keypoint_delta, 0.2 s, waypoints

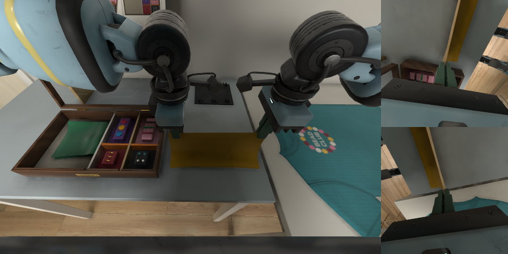R 185 292 214, -1 100 0, 1 0 100, 3. L -37 291 213, -1 100 0, -1 0 -100, 3. Base. Head 0 52. Camera 391, 0 78 62, 100 0 0

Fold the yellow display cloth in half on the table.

R501523525500499496500499505 L499524525500499497500499506 B500500500 E500500
